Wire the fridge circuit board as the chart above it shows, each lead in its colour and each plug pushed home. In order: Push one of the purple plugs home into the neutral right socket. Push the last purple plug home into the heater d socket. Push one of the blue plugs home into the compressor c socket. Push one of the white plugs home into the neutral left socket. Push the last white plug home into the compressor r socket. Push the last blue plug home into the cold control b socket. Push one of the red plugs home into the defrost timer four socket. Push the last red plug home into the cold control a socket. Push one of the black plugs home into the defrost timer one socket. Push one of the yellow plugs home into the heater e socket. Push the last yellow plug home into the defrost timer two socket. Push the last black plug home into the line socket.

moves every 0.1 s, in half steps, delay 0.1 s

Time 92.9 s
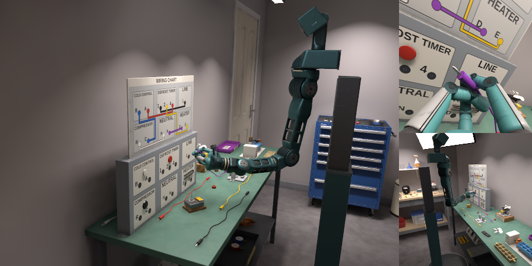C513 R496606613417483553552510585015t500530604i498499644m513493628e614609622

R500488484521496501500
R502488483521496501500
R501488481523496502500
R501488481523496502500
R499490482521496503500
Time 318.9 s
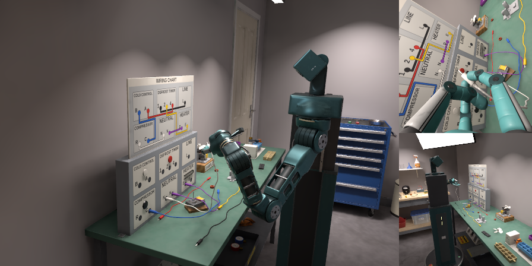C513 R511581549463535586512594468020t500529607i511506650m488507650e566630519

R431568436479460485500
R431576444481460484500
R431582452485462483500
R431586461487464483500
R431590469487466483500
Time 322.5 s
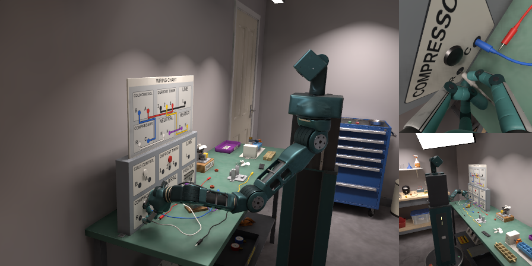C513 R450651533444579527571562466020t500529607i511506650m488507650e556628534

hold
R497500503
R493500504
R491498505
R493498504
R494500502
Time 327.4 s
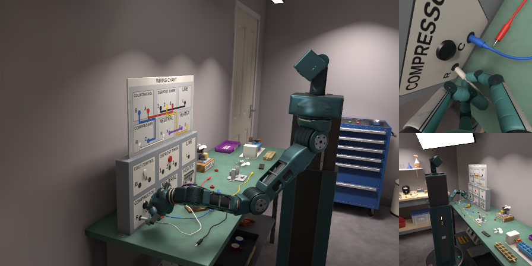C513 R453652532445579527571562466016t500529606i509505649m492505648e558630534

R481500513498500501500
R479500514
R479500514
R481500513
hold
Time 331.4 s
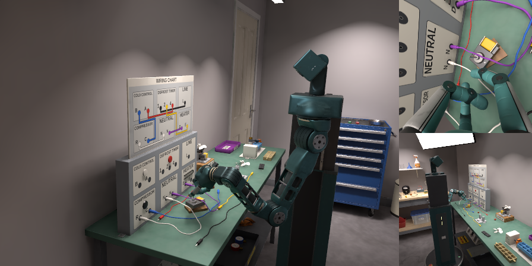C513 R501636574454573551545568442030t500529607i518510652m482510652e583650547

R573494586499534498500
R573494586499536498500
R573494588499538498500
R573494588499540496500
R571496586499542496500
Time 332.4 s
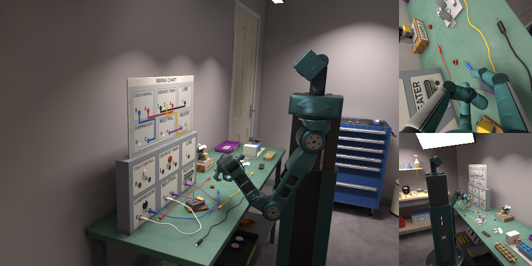C513 R534641620500577564500564423030t500529607i518510652m482510652e583650562

R468564519
R483548507
R494526502
hold
hold
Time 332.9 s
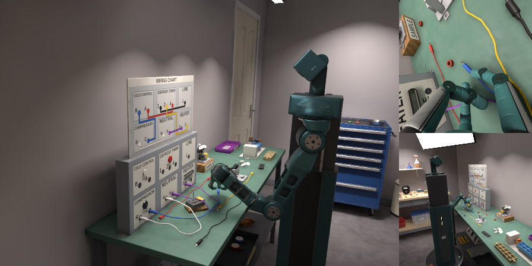C513 R529651623501577564499564423030t500529607i518510652m482510652e585651562

hold
hold
R500508515500502500500
R502518529501504502500
R501524535501504502500
R500526531500504500500
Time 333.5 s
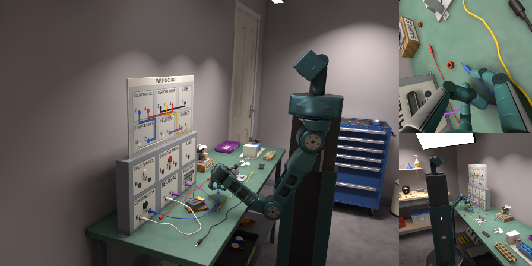C513 R529653626502577564497564423030t500529607i518510652m482510652e585651563

R501530518
R500530508
R501520502
hold
Rm500500502
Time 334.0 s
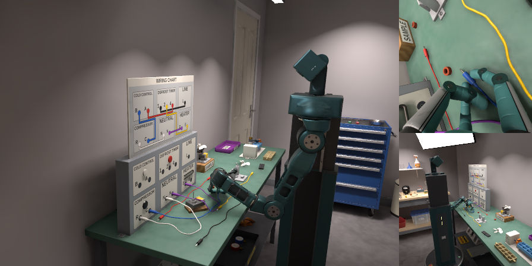C513 R529660631503576564496564424029t500529607i517510652m483510652e586651565

Ri502501502
Ri491495501m510494501
Ri482490492m522487486
Ri484491492m520488486
Ri488495493m517492487
Ri488495493m512494491
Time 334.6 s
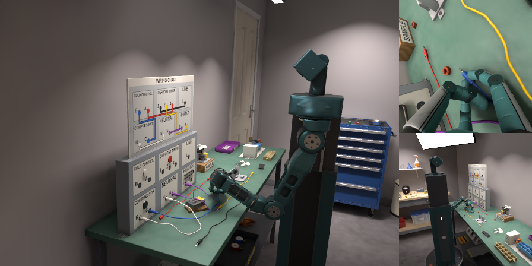C513 R529660630503577564496564424019t500529607i512507652m491505650e586651564

Ri488495494m512495492
Ri488495494m512495493
hold
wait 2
R500500500
R500496500
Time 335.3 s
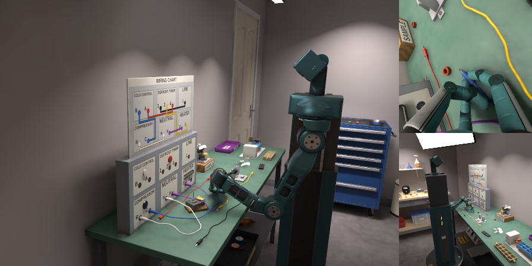C513 R529660631503577564496564424020t500529607i512507652m491505649e586651564

R500494500
R500492500
R499486498
R499482498
R500478500
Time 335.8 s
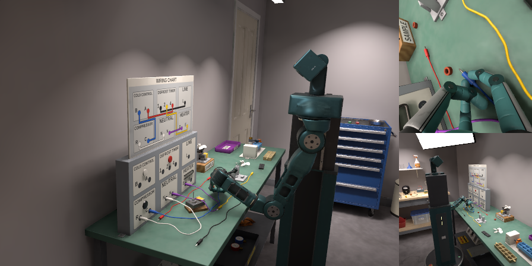C513 R529658630503577564496564423020t500529607i513507652m491505649e585651565

R500478500
R500480500
R500486500
R500492500
hold
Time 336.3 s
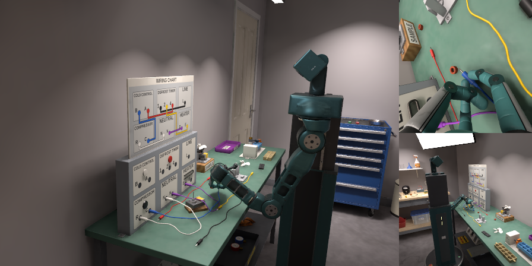C513 R529653630503577564496564423020t500529607i513507652m491505649e584650565

hold
hold
hold
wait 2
R500502500
hold
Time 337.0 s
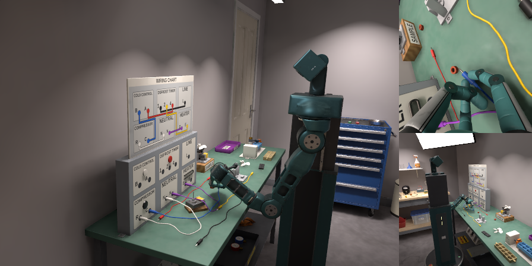C513 R529653630503577564496564423020t500529607i513507652m491505649e584650565

hold
hold
R504474484512502499500
R508446467522504498500
R509424448527504499500
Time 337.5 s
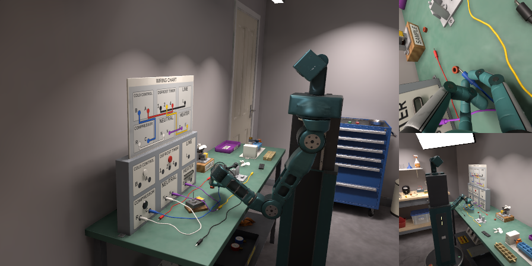C513 R530649628504573569496569427020t500529607i513507652m491505649e584650564

R508410438527504499500
R507404428524502498500
R506406422520502499500
R499414413516500500500
R491422405512496499500
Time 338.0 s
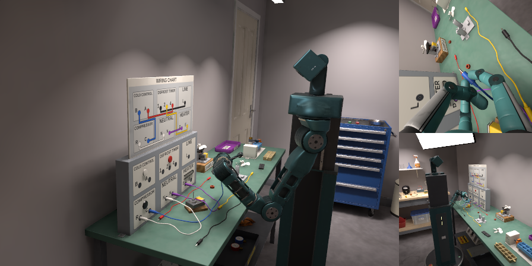C513 R531622608505555583495583445020t500529607i513507652m491505649e578648554

R485432400506490498500
R480438396504486499500
R472442396502480499500
R464448396500476500500
R457452396500470500500
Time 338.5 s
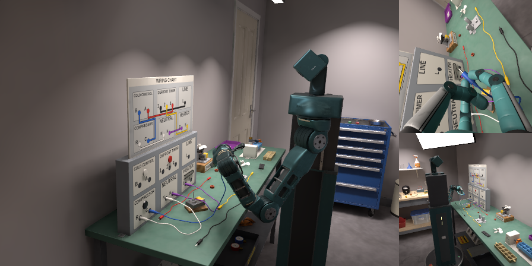C513 R526607583495552585502585448020t500529607i513507652m491505649e571643541

R451456397500466500500
R448462398500464500500
R444468399500460500500
R436478401500456500500
R429488405499452498500
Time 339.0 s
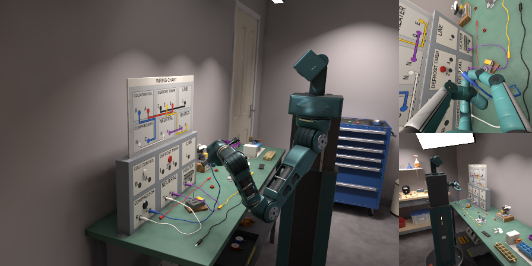C513 R509596552464552578522586453020t500529607i513507652m491505649e567633522

R419498414497450497500
R409508425497452495500
R402520437494454491500
R397530449490456486500
R393542465485458481500
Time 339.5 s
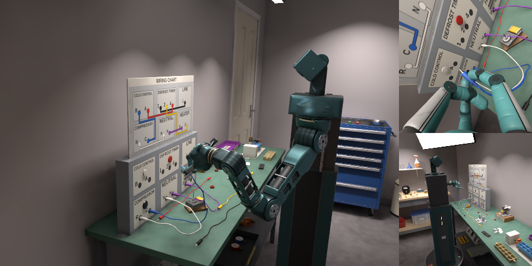C513 R487598533441557557543582463020t500529607i513507652m491505649e565629519

R393552479482462478500
R398558497481468476500
R405558509481474476500
R426546518485484483500
R451530519492492492500
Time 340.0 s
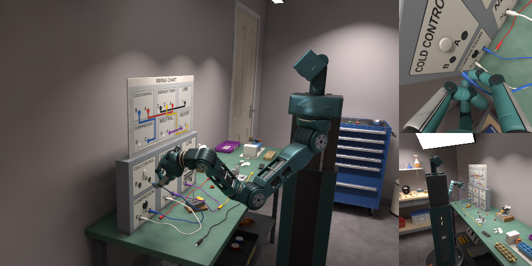C513 R458614529443577528570564467020t500529607i513507652m491505649e552621528

R475516513
hold
R501500502498500501500
hold
hold
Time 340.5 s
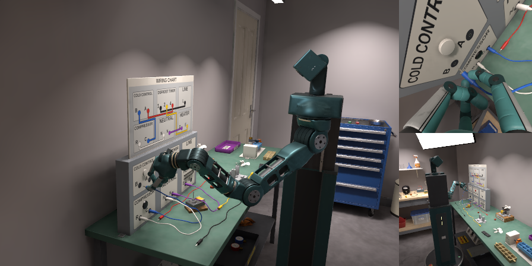C513 R455616530443578526571562467020t500529607i513507652m491505649e550620530

hold
R501500502
hold
hold
hold
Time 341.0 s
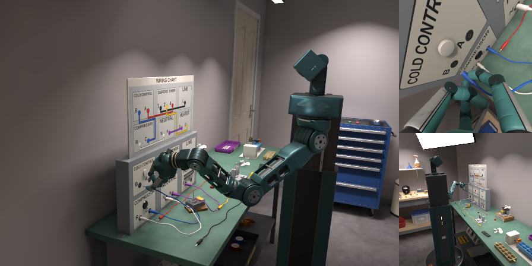C513 R455616531443578526571562467020t500529607i513507652m491505649e550620530

R493496506499500496500
R486494510498500494500
R484498509
R486504504499500498500
R490504503
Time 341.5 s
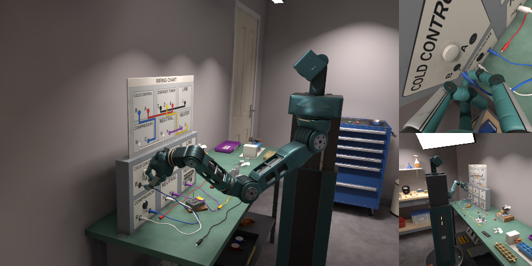C513 R452616532446580525573560467020t500529607i513507652m491505649e548617531

R494502500
R494502500
R494502502
R495500503
R495500503
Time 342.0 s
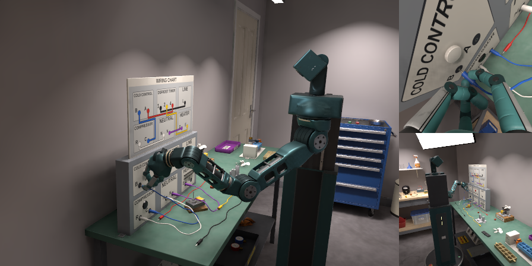C513 R451616533446580525573560467020t500529607i513507652m491505649e547616531

hold
R494500502
hold
R497500503
hold
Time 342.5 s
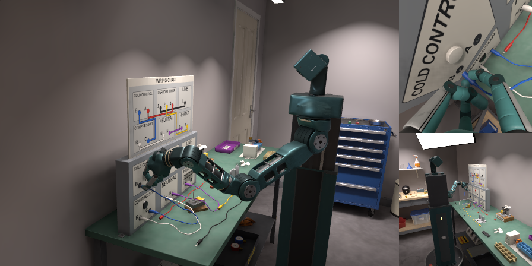C513 R450616533446580525573560467020t500529607i513507652m491505649e547615531

hold
R495500503
hold
R493500504
hold
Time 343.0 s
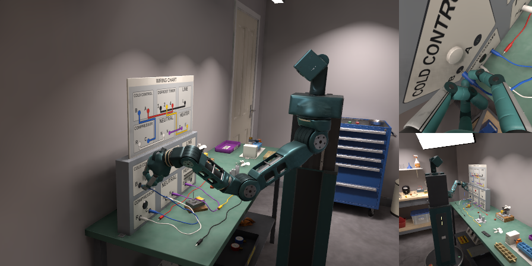C513 R450616533446580525573560467020t500529607i513507652m491505649e547615532

hold
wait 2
Ri486492493m513492491
Ri481489487m518490486
hold
hold
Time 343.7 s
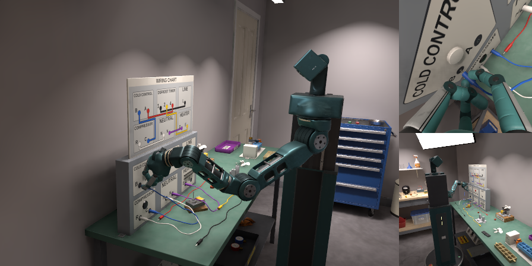C513 R450616533446580525573560466019t500529607i512507652m491505649e547615532

hold
Rt500500499i482490488
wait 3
R495500503
hold
hold
R493500504
R491500505
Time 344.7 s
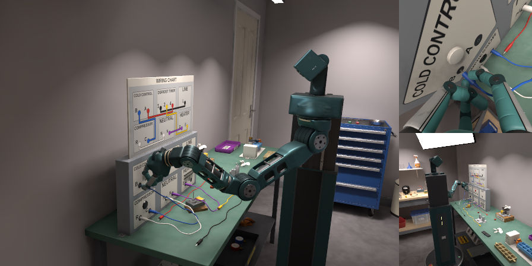C513 R450616533446580525573560467019t500529606i513507651m492505649e546615532

R489498507
R488498508
hold
hold
hold
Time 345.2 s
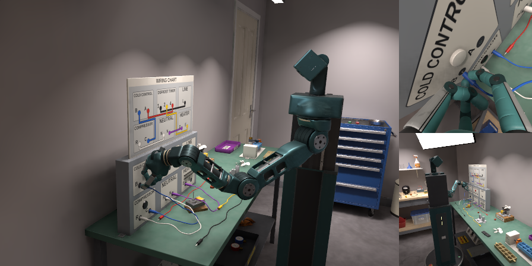C513 R449616534446580525573560466019t500529606i513507651m492505649e546614532

Rt500500501i510506500m489506499
Ri511506498
Rm489506498
Ri508504500m489506501
Ri500500502m496502503
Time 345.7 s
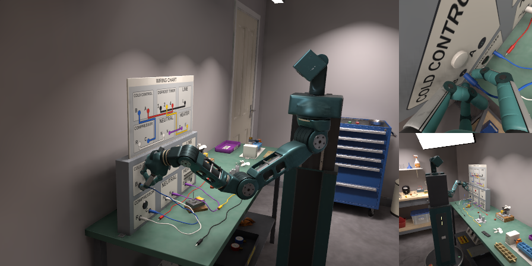C513 R448616534446580525573560466032t500529607i521512649m483510647e546614532

Ri497498503m500500505
Rt500500499i495497502
hold
Rm502499501
R500500500
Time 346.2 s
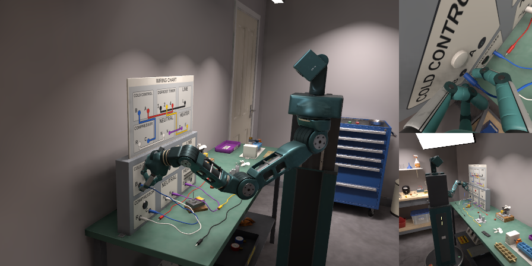C513 R448616534446580525573560467033t500529606i519511652m481511652e546614532

Rt500500501
hold
R502500499
R514500496
R527502491
R528502488
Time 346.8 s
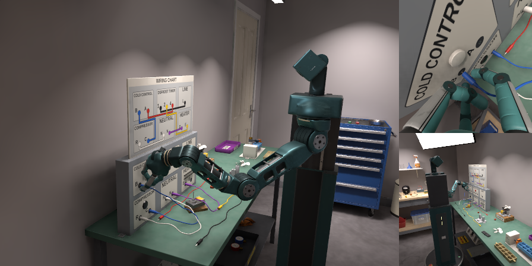C513 R451616533446580525573560467032t500529607i519511652m481511652e547616532

R523500492
R512500497
hold
R500500500
hold
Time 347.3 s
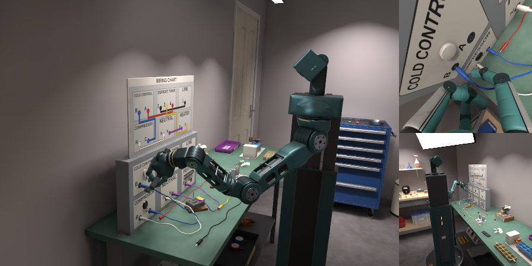C513 R454616532446580525573560467032t500529607i519511652m481511652e549618531

Ri491495500m509495500
Ri478487487m522487487
Ri478487486m522487486
Ri479488485m519489486
Ri480488484m520488484
hold
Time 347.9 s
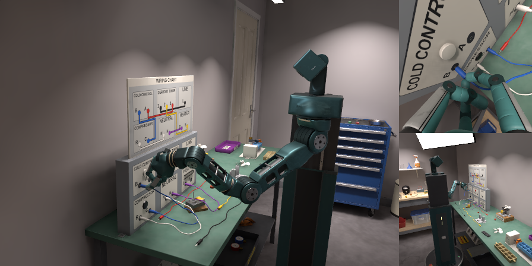C513 R454616532446580525573560467016t500530607i508505648m492505648e549618531

Ri480489483m520488483
Rt500500499
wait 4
R498500501
R497504503
R493504504
R489504507
